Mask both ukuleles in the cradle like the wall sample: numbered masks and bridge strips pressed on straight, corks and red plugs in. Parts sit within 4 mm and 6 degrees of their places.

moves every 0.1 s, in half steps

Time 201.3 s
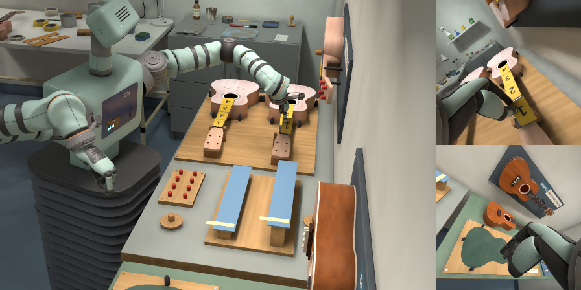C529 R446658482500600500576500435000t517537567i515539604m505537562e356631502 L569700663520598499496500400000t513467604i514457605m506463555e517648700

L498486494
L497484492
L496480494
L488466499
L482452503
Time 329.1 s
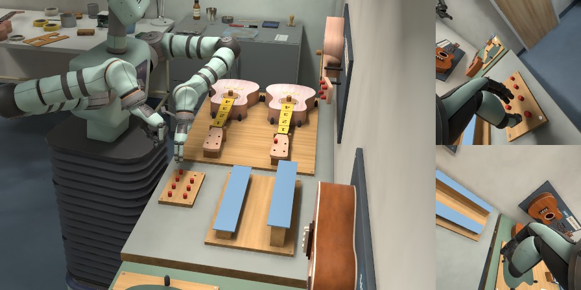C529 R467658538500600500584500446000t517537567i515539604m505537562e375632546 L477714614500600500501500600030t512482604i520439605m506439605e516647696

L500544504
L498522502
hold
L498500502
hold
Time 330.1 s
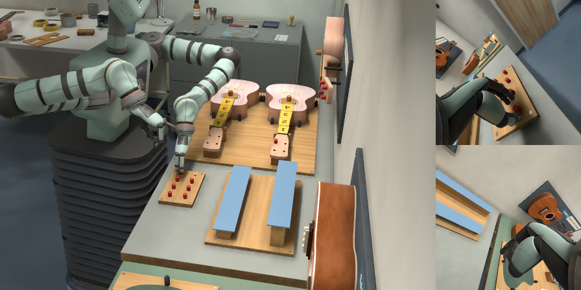C529 R467658538500600500584500446000t517537567i515539604m505537562e375632546 L477723614500600500501500600023t512479604i520443606m506443605e517655696

L500516502t500496500i500506500m500506500
Lt500496500i500506500m500506500
L498500504t500496500i500506500m500506500
Lt500496500i500506500m500506500
L498498502t500496500i500506500m500506500
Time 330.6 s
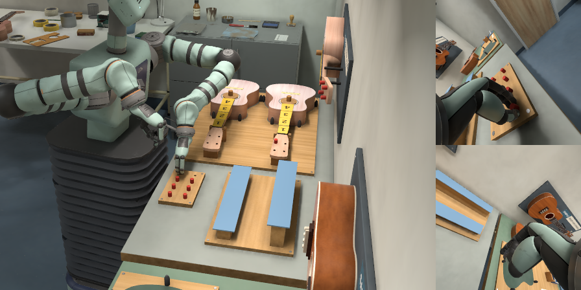C529 R467658538500600500584500446000t517537567i515539604m505537562e375632546 L477725614500600500501500600009t513474605i520452606m506452606e517657696

Lt500496500i500506500m500506500
Lt500499499i500504499m500502499
Lt501494498i499503498m499503498
L498496504t501489497i498504498m499504497
L498484504t501486496i498505498m499505497
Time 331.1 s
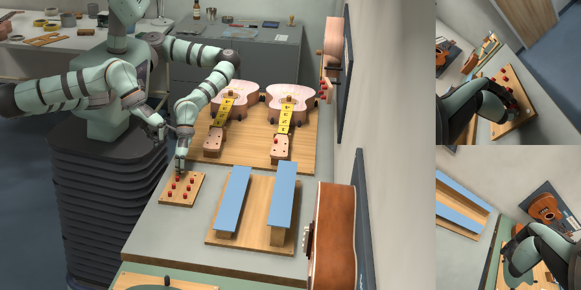C529 R467658538500600500584500446000t517537567i515539604m505537562e375632546 L477725614500600500501500600006t513473604i520454605m505454605e517657696

L500468502
L502444506i499507497m500506497
L507420511e501426514
L518406521
L530406526502500500500
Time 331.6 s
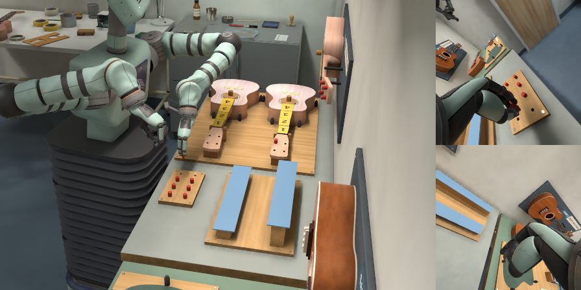C529 R467658538500600500584500446000t517537567i515539604m505537562e375632546 L479709616500600500501500600005t512472604i521454605m506454605e517642700

L557426529
L581452534504500500500
L597476532504500500500
L603492530504500498500
L603498530506500498500
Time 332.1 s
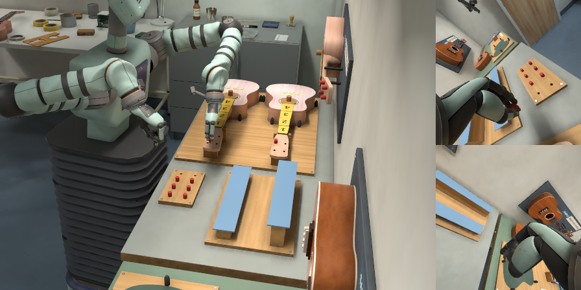C529 R467658539500600500584500446000t517537567i515539604m505537562e375632546 L505698625501600503501497600005t512472604i521454605m506454605e518634715

L601498532
L601498532504500498500
L603498532506500498500
L603496530506500498500
L603496530504500498500
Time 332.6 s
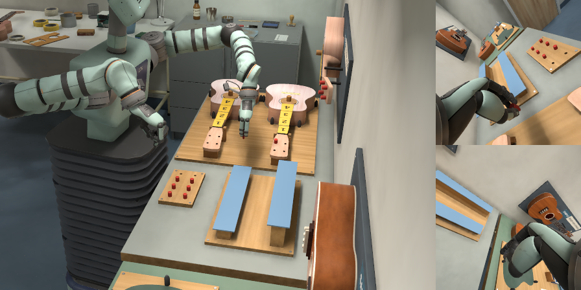C529 R467658539500600500584500446000t517537567i515539604m505537562e374632546 L533698632501600508501492600005t512472604i521454605m506454605e520640723

L601498530504500498500
L603498532504500498500
L603498532504500496500
L599500530506500496500
L585514527
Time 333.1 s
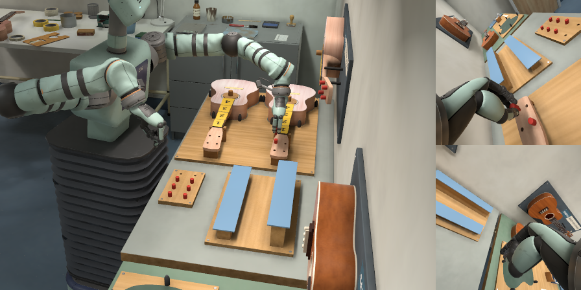C529 R467658539500600500584500446000t517537567i515539604m505537562e374632546 L561698640502599511502488599005t512472604i521454605m506454605e521648719

L564530525504500498500
L536534517504500498500
L511528511
L498514506
hold
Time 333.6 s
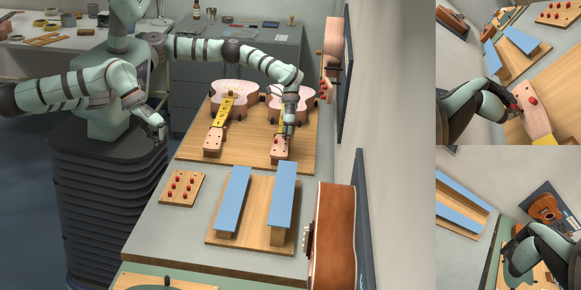C529 R467658539500600500584500446000t517537567i515539604m505537562e374632546 L568706643503599513502487599005t512472604i521454605m506454605e521654714

hold
Lt502488496
L498498502
L498506504
L498512506
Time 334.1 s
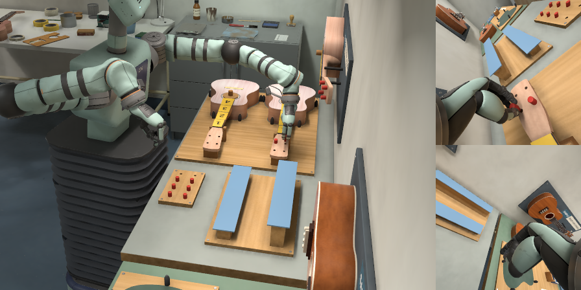C529 R467658538500600500584500446000t517537567i515539604m505537562e374632546 L568706643503599513501486599005t513471604i521454605m506454605e521654714

L500512504
L502508500
L500506500
L498506504e500498496
L498508506
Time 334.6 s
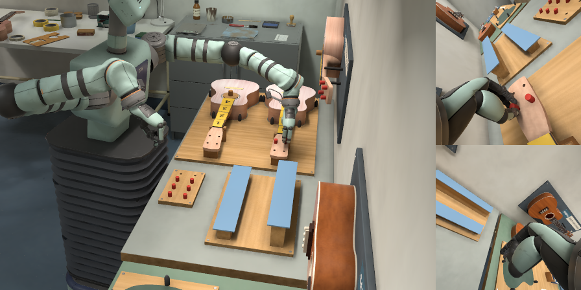C529 R467658538500600500584500446000t517537567i515539604m505537562e374632546 L569710644503599514501486599005t513471604i521454605m506454605e521655714

L498510506
hold
hold
hold
Lt501494498i499504499m500503499
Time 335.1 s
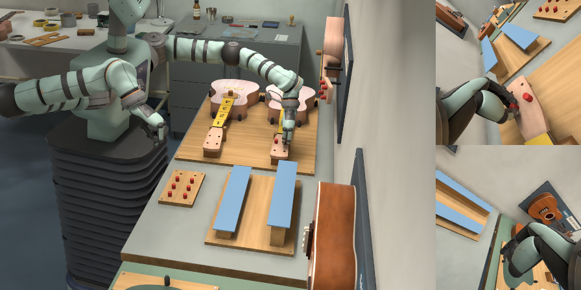C529 R467658538500600500584500446000t517537567i515539604m505537562e374632546 L569711644503599513501486599005t513471604i521454605m506454605e521656714

Lt500499500i500501500m500501500
Lt500501500i500499500m500499500
Lt500501500i500498500m500498500
Lt500502500i500498500m500498500
Lt500503500i500497500m500497500
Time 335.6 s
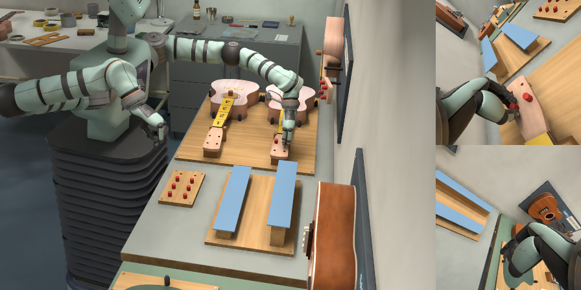C529 R467658538500600500584500446000t517537567i515539604m505537562e374632546 L569711644503599513501486599009t513474604i521452606m506452606e521656714

Lt500508500i500490500m500489500
Lt500509500i499488500m500488500
Lt500506500
hold
hold
hold
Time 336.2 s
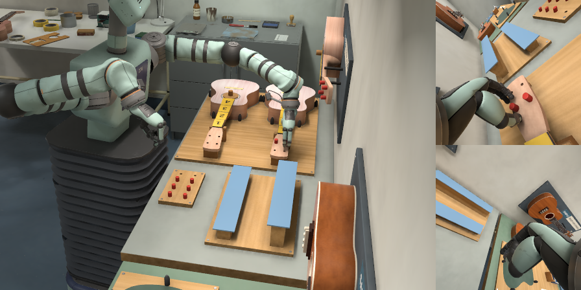C529 R467658538500600500584500446000t517537567i515539604m505537562e374632546 L569711644503599513501486599030t513482604i520439606m506439606e521656714

L498490502
L496478498
L487460493
L471440484m499500500
L446442474496500500500
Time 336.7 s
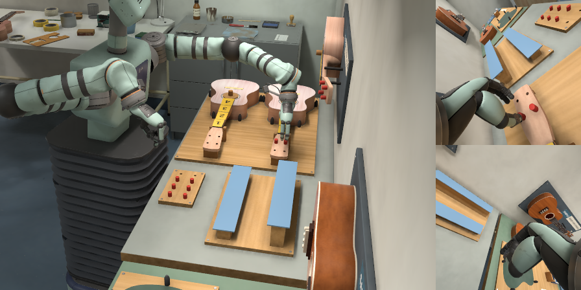C529 R467658538500600500584500446000t517537567i515539604m505537562e374632546 L565702641503599513501487599031t512482604i520439606m506439606e521651715

L423460462494500500500
L410478455
L404492454496500502500
L402498452494500502500e497478492
L402500452494500502500
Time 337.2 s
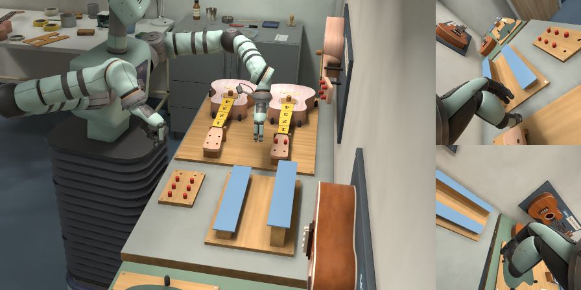C529 R467658538500600500584500446000t517537567i515539604m505537562e375632546 L540699628503600509501491600031t512482604i520439606m505439606e520644717

L402498452494500502500
L404498452494500502500
L404498454494500502500
L404498454494500502500
L404498452
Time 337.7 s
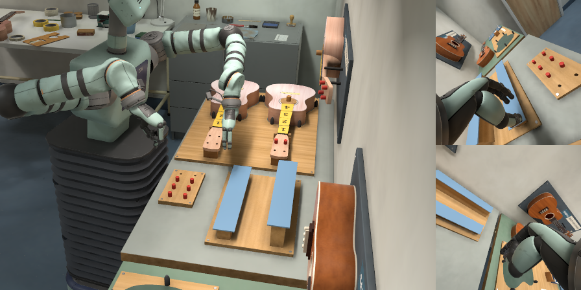C529 R467658539500600500584500446000t517537567i515539604m505537562e375632546 L513699614501600504501496600031t512482604i520439606m505439606e518638708

L402500452496502502500e481476439
L402500452494500502500e479480442
L404500454494500500500e477488440
L419518463494500500500e479504442
L448550476e488528455
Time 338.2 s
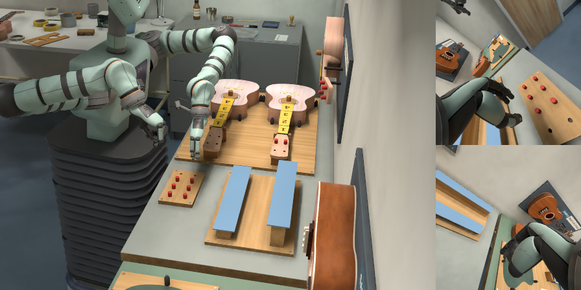C529 R467658538500600500584500446000t517537567i515539604m505537562e375632546 L489703601501600501501499600031t512482604i520439606m505439606e512634692

L473572490
L492578499
L498566502
L498546504
L498524502
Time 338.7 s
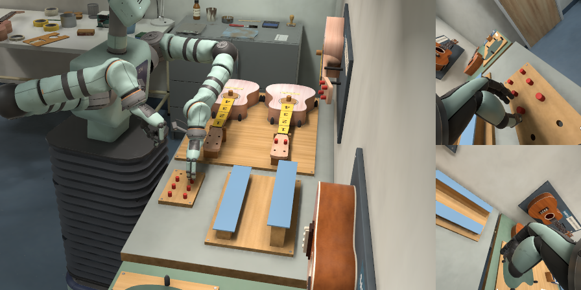C529 R467658539500600500584500446000t517537567i515539604m505537562e375632546 L487720600500600500501500600031t512482604i520439606m505439606e513646687

hold
L498498502
hold
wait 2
L498506504t500497500i500504500m500504500
L498514504t500495500i500507500m500506500
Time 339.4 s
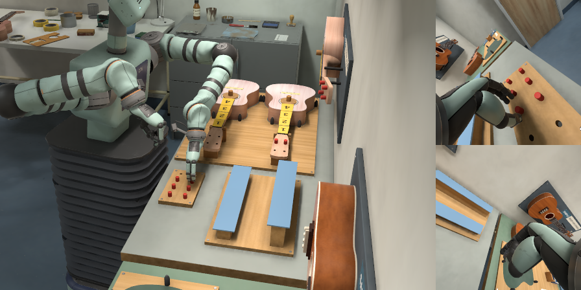C529 R467658538500600500584500446000t517537567i515539604m505537562e375632546 L487721600500600500501500600031t512482604i520439606m505439606e513648687

L500518504t500495500m500506500
L500516504t500495500i500507499m500506499
L498508502t500496500i500507499m500506499
Lt500496500i500506500m500506500
Lt500496500i500504500m500505500
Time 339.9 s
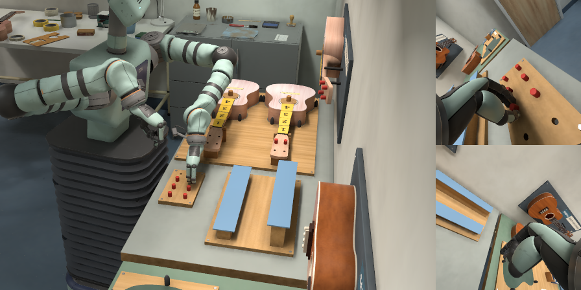C529 R467658538500600500584500446000t517537567i515539604m505537562e375632546 L487725600500600500501500600012t513475605i520451605m505450605e513651687

Lt500495500i500505500m500505500
Lt500495500i500505500m500505500
Lt500500499i500501500m500505500
Lt500495499i499502499m500501499
L498496504t501490497i498504498m500503497
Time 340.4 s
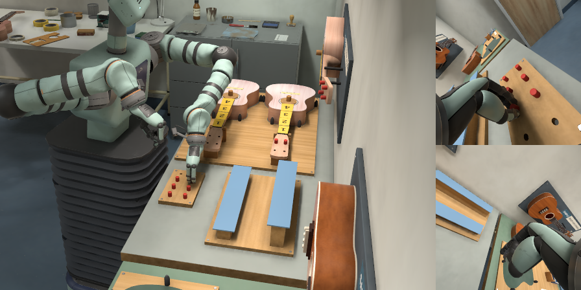C529 R467658538500600500584500446000t517537567i515539604m505537562e375632546 L487725600500600500501500600007t513474605i521454606m505454606e513651687

L498486504t501489497
L498472502
L502448506
L507426511i499505498
L513410517
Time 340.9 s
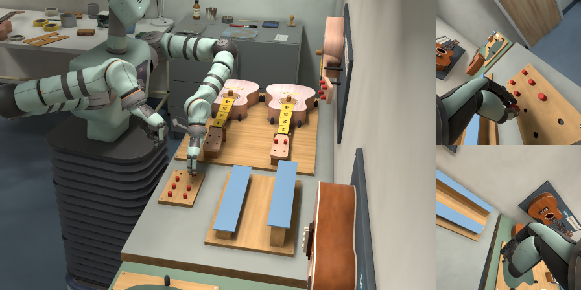C529 R467658538500600500584500446000t517537567i515539604m505537562e375632546 L488715601501600500501500600005t513471604i520453606m505453605e513643689

L524406524t501491497m500504498
L545424534502500502500t501489497i499506498m500505498
L570448540504500500500t501488496
L584472543504500500500
L592490543506500500500t501489496
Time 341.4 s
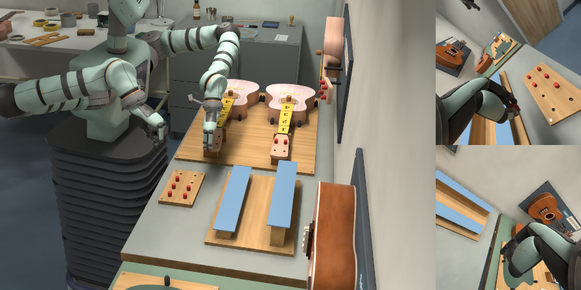C529 R467658539500600500584500446000t517537567i515539604m505537562e375632546 L503698610500600502501498600005t513471604i520453606m506453605e516634702

L594500542506500498500
L594500542506500498500
L592500543506500498500
L592500543506500498500e506520526
L592502545506500498500e505520516
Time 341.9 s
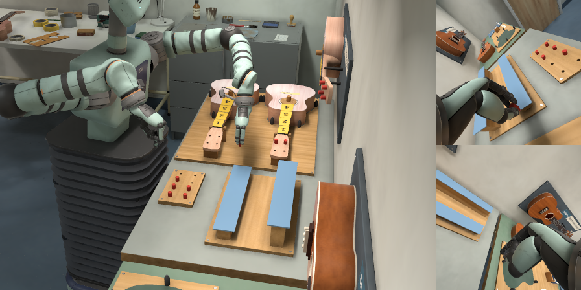C529 R467658539500600500584500446000t517537567i515539604m505537562e375632546 L529699621502600507501493600005t513471604i521453606m506453605e519640712

L594500542
L594500542504500498500
L590504541506500498500
L573518538506500498500
L553532532506500498500
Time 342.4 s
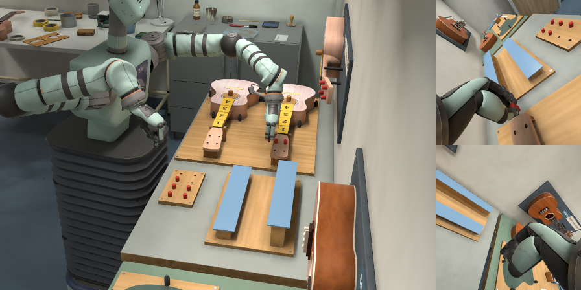C529 R467658539500600500584500446000t517537567i515539604m505537562e374632546 L554701632502599512502488599005t513471604i521453606m506453605e520648714

L528534522
L509526511
L498512504
L496502502
hold
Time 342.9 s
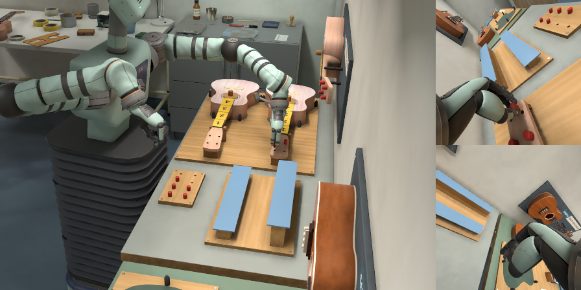C529 R467658539500600500584500446000t517537567i515539604m505537562e374632546 L558708635503599513502487599005t513471604i521453606m506453605e521652713

hold
L500504506
L501512510t502490497i498507497m499506497
L500512506
L502508502
